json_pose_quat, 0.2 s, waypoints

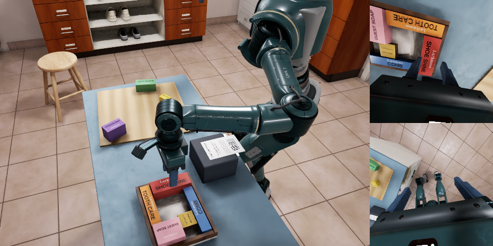R 404 -102 1165, 0 0 -100, 0 -100 0, 110. L 150 659 930, 0 1 -100, 75 -66 0, 48. Base. Camera -123 1100 1560, 35 -67 -65, -88 -47 1
{"right": {"position": [0.404, -0.102, 1.165], "rotation": [0.000, 1.000, -0.001, 0.000], "gripper": 0.110}, "left": {"position": [0.150, 0.659, 0.930], "rotation": [0.004, -0.912, -0.409, -0.004], "gripper": 0.048}, "base": [0.000, 0.000, 0.000]}

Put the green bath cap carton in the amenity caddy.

{"left": {"position": [0.178, 0.626, 0.947], "rotation": [0.004, -0.916, -0.401, 0.000]}}
